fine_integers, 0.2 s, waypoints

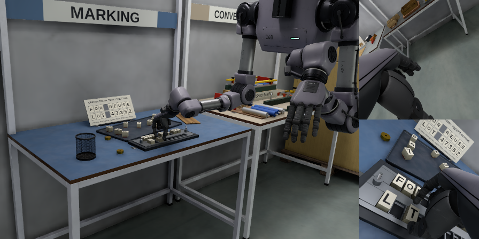R 381 -371 40, 0 0 -100, 13 -99 0, 19, tips 14 23 124, 23 70 125, 5 45 63, -12 43 56, -28 40 51. L 380 331 260, 1 0 -100, -91 -42 -1, 96, tips 15 12 123, 26 -105 124, 5 -106 125, -16 -106 122, -40 -102 103. Base. Camera 1109 854 501, -54 -80 -26, -83 55 5
38073,-37129,4020,31309,1989,-24,1943,1432,2272,12400,2251,6968,12545,500,4462,6297,-1178,4305,5618,-2772,4003,5069,37991,33064,26029,-26454,16857,-48,9600,1501,1201,12308,2592,-10544,12443,500,-10621,12530,-1612,-10634,12168,-3973,-10203,10318,0,0,0

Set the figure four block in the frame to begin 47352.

39189,-39912,6402,31060,4408,-13,1938,1438,2210,12400,2241,7020,12545,500,4300,7022,-1177,4193,6142,-2770,3893,5486,37994,33048,26030,-26454,16857,-50,9600,1500,1194,12310,2591,-10540,12445,500,-10616,12531,-1612,-10633,12168,-3972,-10201,10319,10,-9,0
